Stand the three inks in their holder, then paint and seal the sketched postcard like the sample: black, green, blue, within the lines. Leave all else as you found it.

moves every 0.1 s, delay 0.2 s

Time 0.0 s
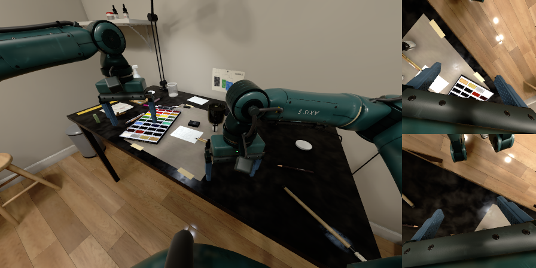C536 R524583305500600499401500488110e598538307 L452560339501600501401501488110e403516282 E493537

hold
R500497500 L500497500
R500490500e500491500 L500490500e500491500
R500482500e500482500 L500482500e500482500
R500477500e500477500 L500477500e500477500
R500478500e500478500 L500478500e500478500
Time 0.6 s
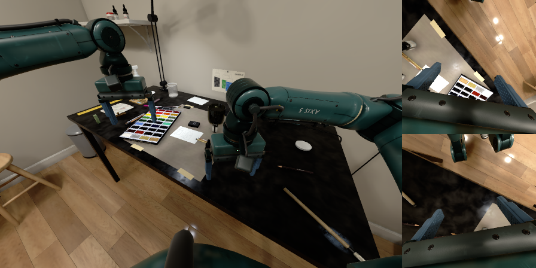C536 R524582305500600499401500488110e598537307 L452559339501600501401501488110e403516282 E493537

R500483500e500481500 L500482500e499480500
R500491500 L500491500
hold
hold
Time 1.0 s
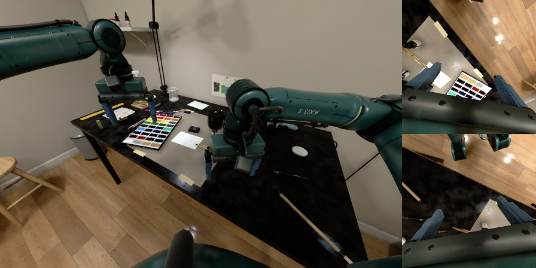C536 R524583305500600499401500488110e598538307 L452560339501600501401501488110e403516282 E493537

hold
hold
hold
hold
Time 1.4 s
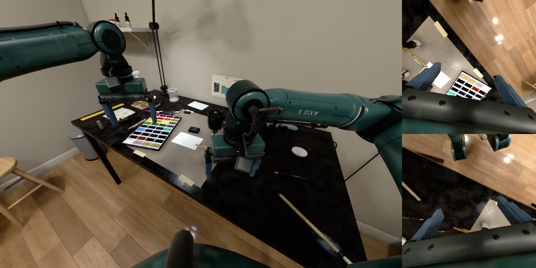C536 R524582305500600499401500488110e598538307 L452560339501600501401501488110e403516282 E493537

L500500502501500501500
L499501504503501501500
L499502507506501502500
L498502509508502503500
L499502512509502504500
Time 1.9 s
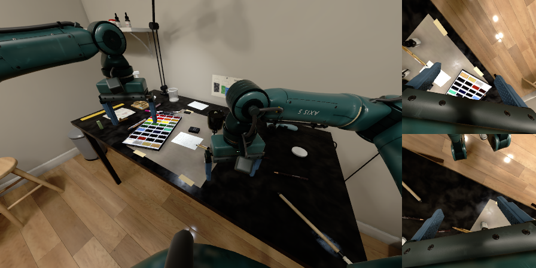C536 R524582305500600499401500488110e598538307 L452560340499600505401499489110e403516282 E493537

L499502515511503505500
L499501518513504505500
L500499519515505505500
L501497521517506506500e497504500
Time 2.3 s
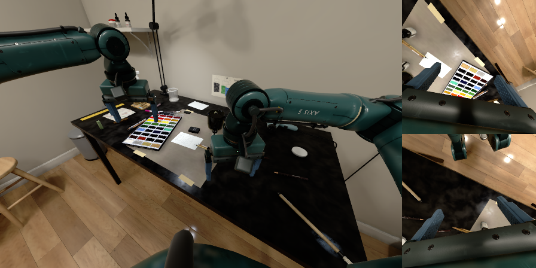C536 R524582305500600499401500488110e598538307 L451561346493598520400494493110e403516281 E493537

L503495522519508506500
L506492524521509506500
L510488524522511507500
L514484523523513507500
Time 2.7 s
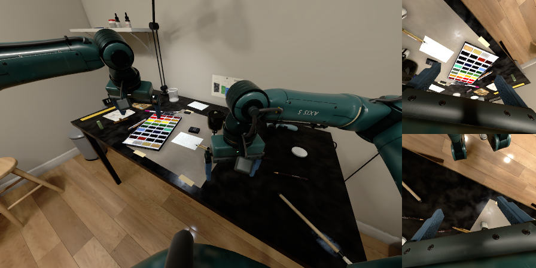C536 R524583305500600499401500488110e598538307 L453559356488588546401486501110e402517281 E493537

L519480520525516507500
L524475517526518506500
L531471514527520505500
L536465513529524504500
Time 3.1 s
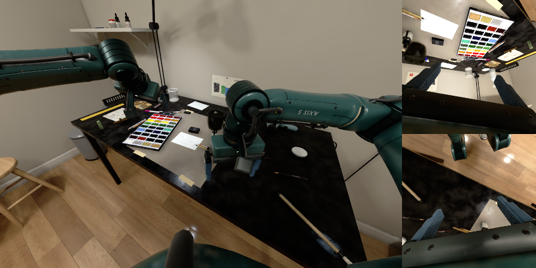C536 R524583305500600499401500488110e598538307 L460551364494566575405474515110e401517280 E493537

L537461511529527503500
L534458507529529503500
L533458500528529504500
L533460490529530507500e487510492
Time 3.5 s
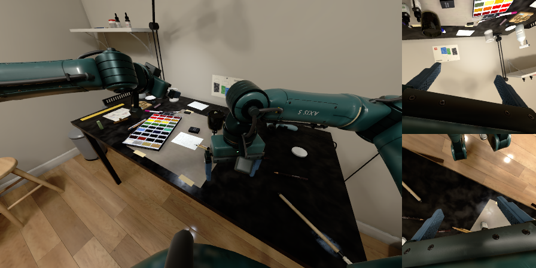C536 R524583305500600499401500488110e598538307 L475536368522531592416458534110e397521279 E493537

L533465479529530509500e488508491
L531471469529531512500
L529480461528531515500
L525490455527530517500
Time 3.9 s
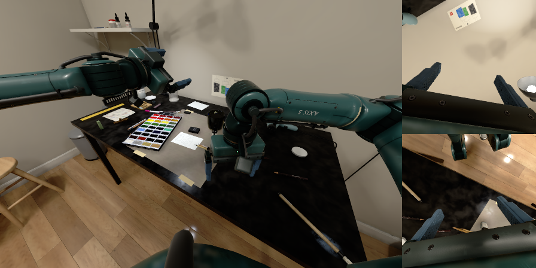C536 R524583305500600499401500488110e598538307 L488521361559500581441432544110e392524275 E493537

L521501451527529519500
L516512448526529521500
L511520446525529522500e489511490
L505525447522527523500e490509490
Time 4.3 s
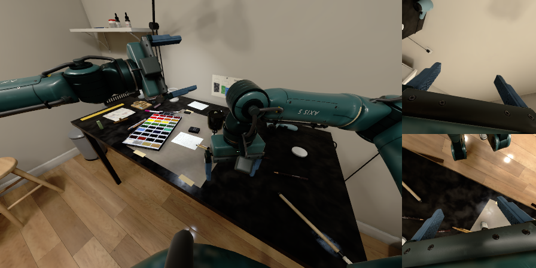C536 R524582305500600499401500488110e598538307 L496520344585495553475409532110e389527272 E493537

L498531450520525524500e491508490
L491534452520525526500e491505489
L483538458518523527500e492506490
L476541465516521527500e493503490
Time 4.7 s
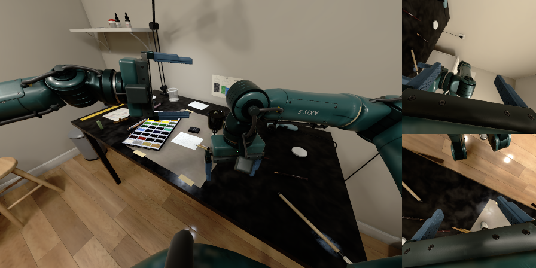C536 R524583305500600499401500488110e598538307 L497533320597519515520402498110e383531266 E493537

L469543471514519528500e493504490
L464541477512516529500e494503491
L459540482511514529500e494504491
L455536487510512528500e495503491
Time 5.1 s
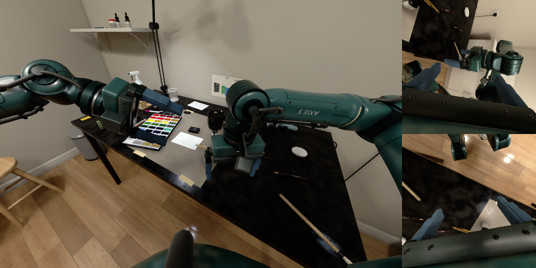C536 R524583305500600499401500488110e598538307 L485550307584555498552420470110e380533262 E493537

L453532491508510527500e495502491
L452527494506508527500e496502493
L452523496505507526500e497501494
L454518497504505524500e496502493
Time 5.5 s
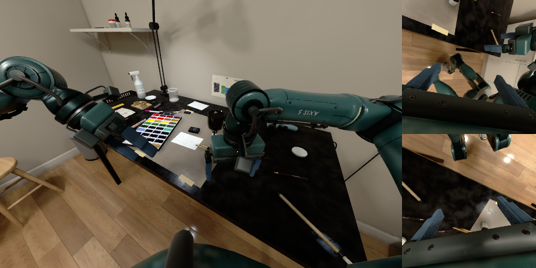C536 R524583305500600499401500488110e598538307 L468562303560580496570446454110e378534259 E493537

L456513498503503521500e497501493
L459509498502502520500e497503495
L463506498502502518500
L468504498502501516500
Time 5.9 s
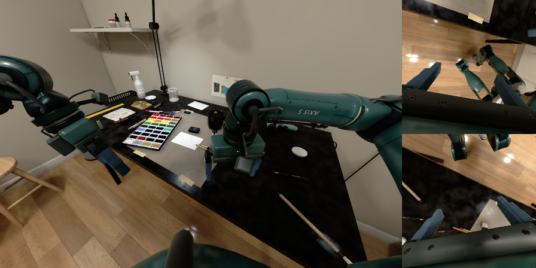C536 R524582305500600499401500488110e598538307 L447570302527596498581477446110e377535255 E493537

L471502498501500514500
L476501498500500511500
L481500499500500509500e498504498
L486500499500500507500
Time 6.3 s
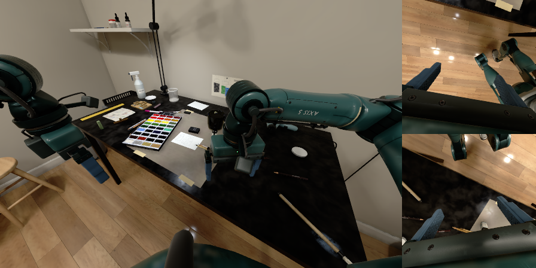C536 R524583305500600499401500488110e598538307 L434571301507600500584494445110e376535253 E493537

L491500499500499505500
hold
L498500500
hold
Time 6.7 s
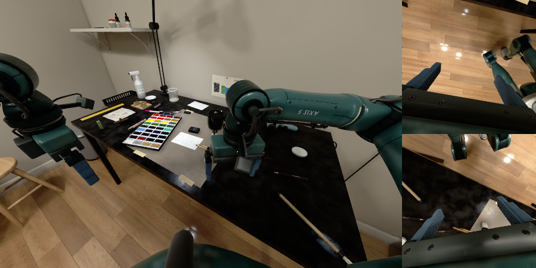C536 R524583305500600499401500488110e598538307 L430571300500600500584500446110e375536252 E493537

hold
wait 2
B500502497
B501505494
B502508490
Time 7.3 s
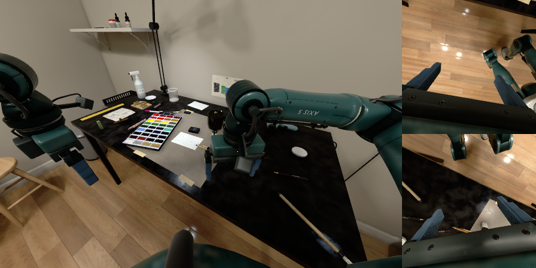C536 R524583305500600499401500488110e598538306 L430571300500600500584500446110e375536253 E493537

L500500500 B502510487
B503512483
B503515480
B504518477
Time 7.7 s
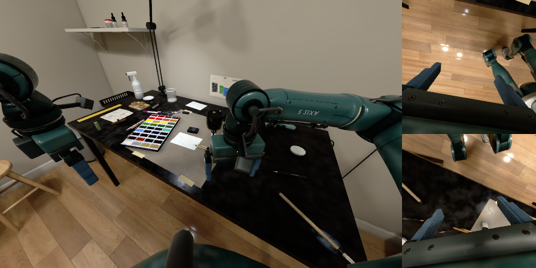C536 R524583305500600499401500488110e598538306 L430571300500600500584500446110e375536253 E493537

B504520474
B505522470
B506524468
B506526465
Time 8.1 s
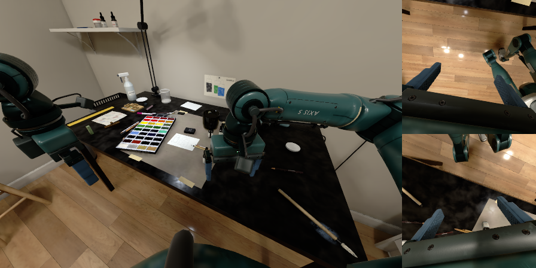C536 R524583305500600499401500488110e598538307 L430571300500600500584500446110e375536252 E493537

B506528463
B507530460
B508532458
B508533455
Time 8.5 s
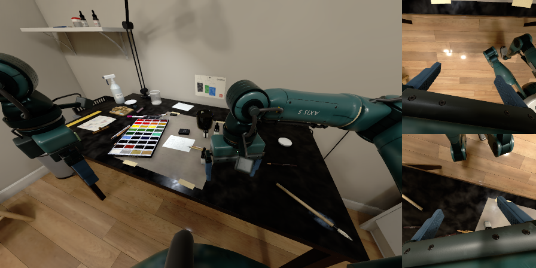C536 R524583305500600499401500488110e598538305 L430571300500600500584500446110e374536255 E493537

B508534454
B509536452
B509538450
B510539448
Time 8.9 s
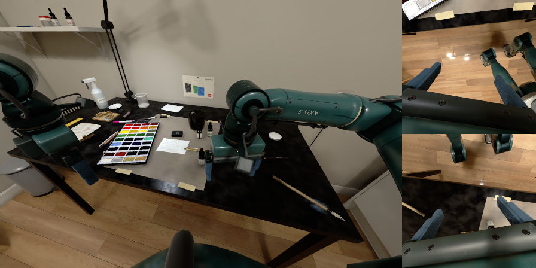C536 R524583305500600499401500488110e598538305 L430571300500600500584500446110e374536255 E493537

B510539447
B510539447
B510541445
B510541445
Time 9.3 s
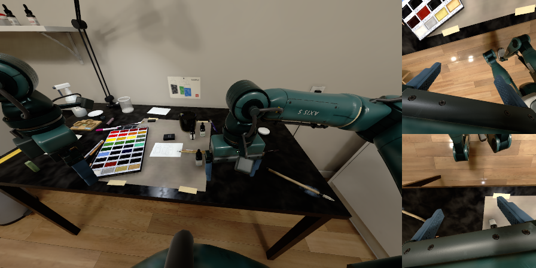C536 R524583305500600499401500488110e599538307 L430571300500600500584500446110e376536252 E493537

B510542444
R500500500 B511542444
B511542444
B511542444
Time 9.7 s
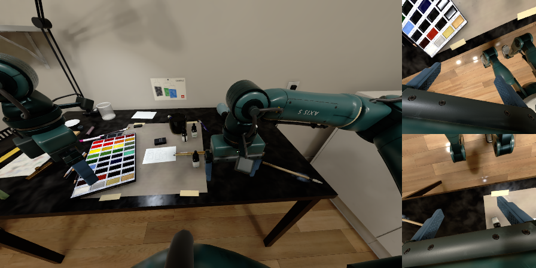C536 R524583305500600499401500488110e598538307 L430571300500600500584500446110e375536252 E493537

B510542444
B510540446
B510540446
B510539447
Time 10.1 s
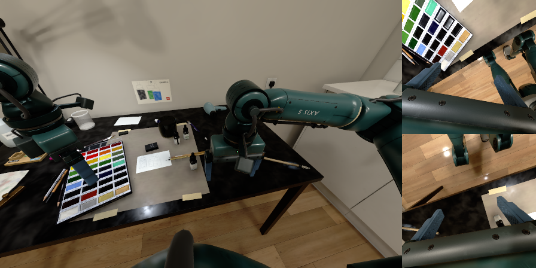C536 R524582305500600499401500488110e598538305 L430571300500600500584500446110e374536255 E493537

B510539448
B509538449
B509536452
B508535453
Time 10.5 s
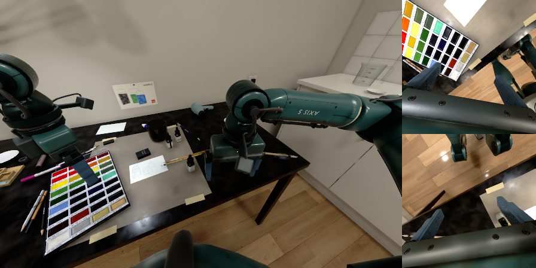C536 R524582305500600499401500488110e598538307 L430571300500600500584500446110e375536253 E493537

B508534455
B508532457
B507530460
B507528462
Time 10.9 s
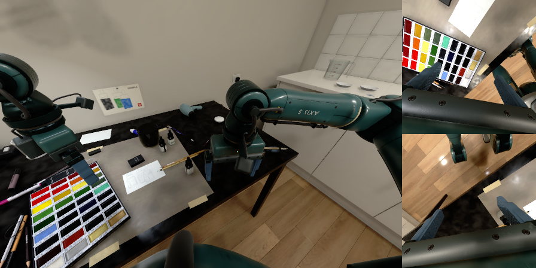C536 R524582305500600499401500488110e598538306 L430571300500600500584500446110e374536255 E493537

B506526465
B505524468
B505522470
B504520474
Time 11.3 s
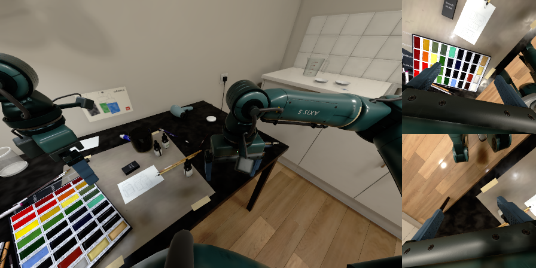C536 R524582305500600499401500488110e598538307 L430571300500600500584500446110e376536252 E493537

B504518477
B503516480
B503513483
B502510486
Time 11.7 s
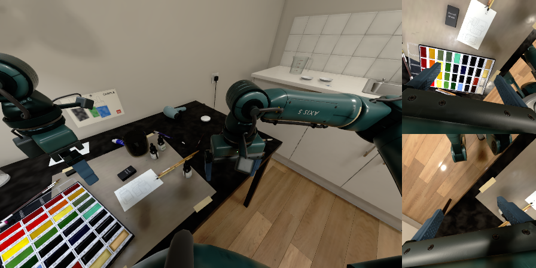C536 R524582305500600499401500488110e598538306 L430571300500600500584500446110e375536253 E493537

B502507489
B501505493
hold
hold
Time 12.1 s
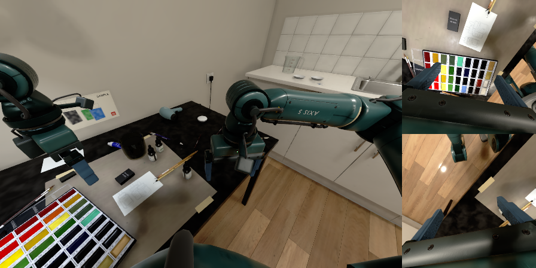C536 R524582305500600499401500488110e598538307 L430571300500600500584500446110e376536252 E493537

hold
hold
hold
E504500
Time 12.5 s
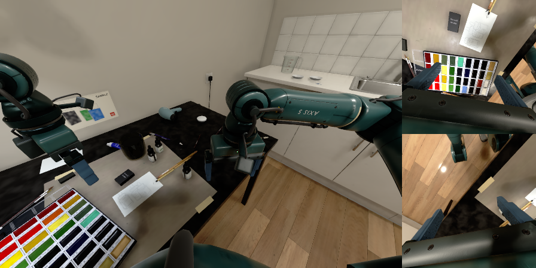C536 R524583305500600499401500488110e598538307 L430571300500600500584500446110e375536252 E493537

E522502
E552504
E587507
E617510
E634511
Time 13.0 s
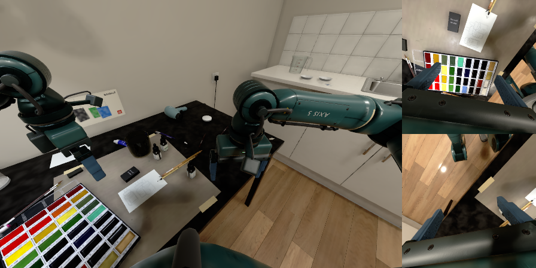C537 R529582304500600499400500495110e604538300 L435570306500600500580500440110e378536262 E498537

E636511
E622510
E594508
E557505
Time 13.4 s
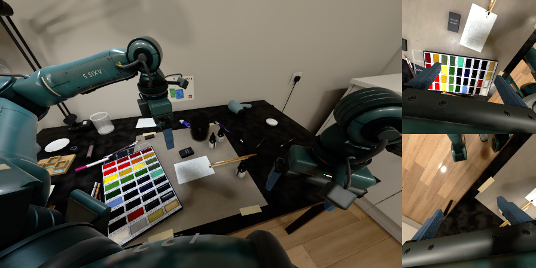C539 R564581282500600499410500544110e627537243 L483570330500600500541500409110e411535319 E527540

hold
hold
hold
hold
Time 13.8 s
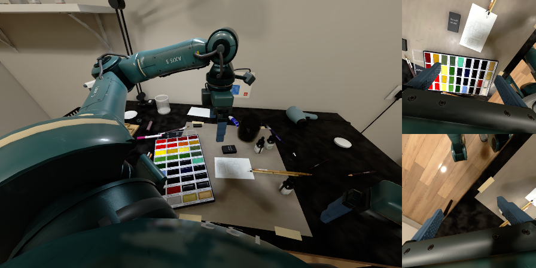C541 R578581261500600499429500570110e626536203 L517569332500600500510500400110e445534345 E545541

hold
hold
L506500502500500500460
L515501505500500500460
L529502511500500500460
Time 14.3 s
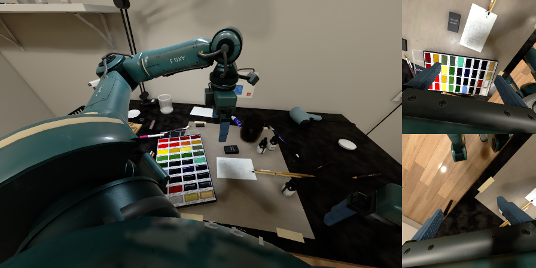C541 R579581260500600499430500571110e625536202 L518569332500600500509500400109e446534345 E546541

L541504515500500500460
L552507519
L557509521
L559511522
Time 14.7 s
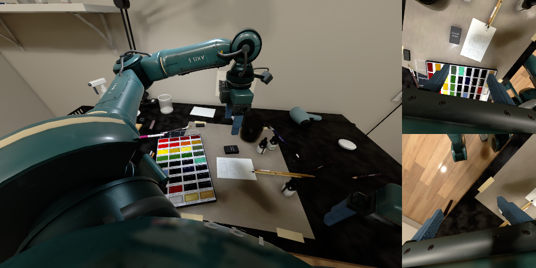C541 R579581260500600499430500571110e625536202 L531570336499600499509500400072e456534348 E546541

L559514522e552501496
L557518521e552501492
L556522521501501499500
L555526521
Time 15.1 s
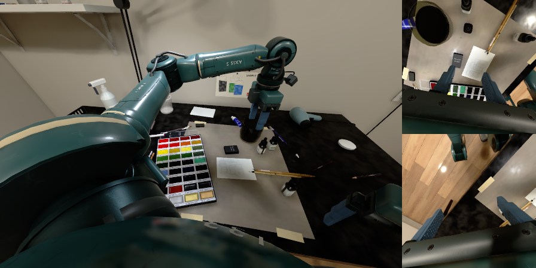C541 R579581260500600499430500571110e625536202 L555575345499600499509499400055e478535348 E546541

L553530520
L546534517
L537534514
L525526510
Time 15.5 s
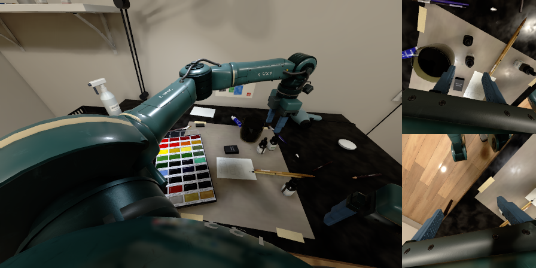C541 R579581260500600499430500571110e625536202 L579588354499600499508499400055e506539339 E546541

L516517506
L508507504
hold
L500500501
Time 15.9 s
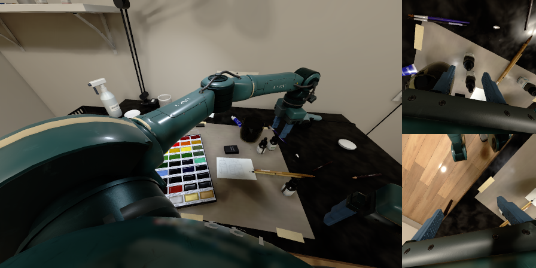C541 R579581260500600499430500571110e625536202 L586596357500600499508499400055e515542333 E546541

hold
L500501500
L500507500
L501515500
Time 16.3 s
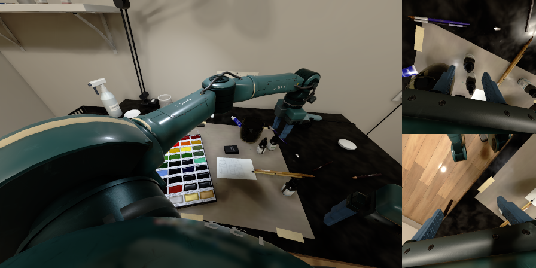C541 R579581260500600499430500571110e625536202 L586596357500600500508500400055e515542333 E546541

L501526500
L500534500500499500500
L500532499
L500525499
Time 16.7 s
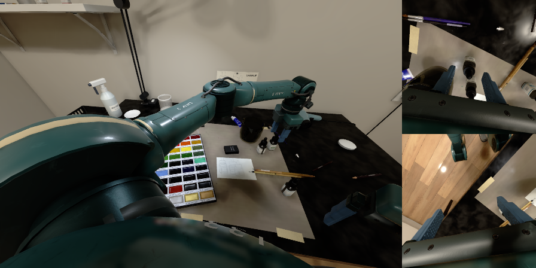C541 R579581260500600499430500571110e625536202 L587606357500600500508500400055e516547333 E546541

L501517500
L500513501
L500507500
hold
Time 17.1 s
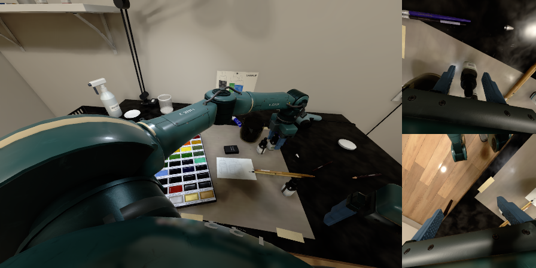C541 R579581260500600499430500571110e625536202 L587614357500600500509500400055e516551331 E546541

hold
L500500501500500500460
L500500500500500500460
L500500500500500500460
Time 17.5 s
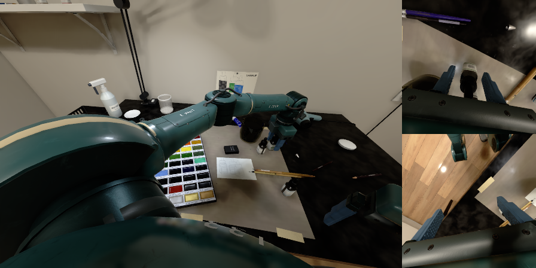C541 R579581260500600499430500571110e625536202 L587615357500600500509500400051e516552331 E546541

L500500500500500500460
L500500500500500500467
hold
L500500500
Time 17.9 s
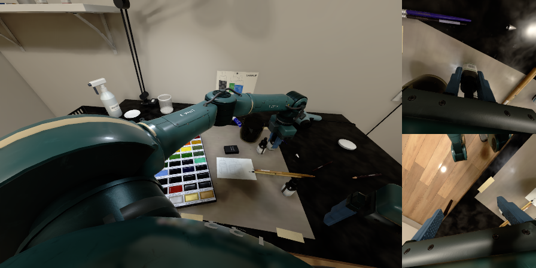C541 R579581260500600499430500571110e625536202 L587615357500600500509500400029e516552331 E546541

hold
hold
L500493500
L500484500
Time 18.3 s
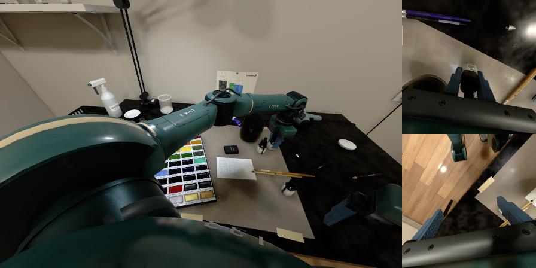C541 R579581260500600499430500571110e625536202 L587615357500600500509500400029e516552331 E546541

L500468500
L499454500
L493444501500498500500
L485442503500495500500
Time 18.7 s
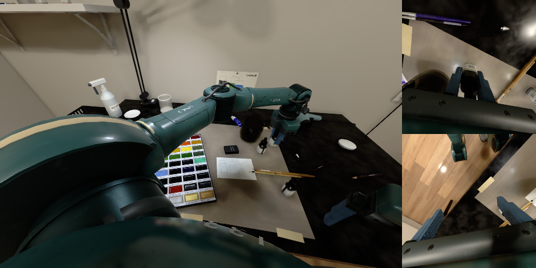C541 R579581260500600499430500571110e625536202 L587603357500600500509500400029e515546333 E546541

L470447507500492500500
L457456510499491500500
L448466511499489500500
L444473512499488500500
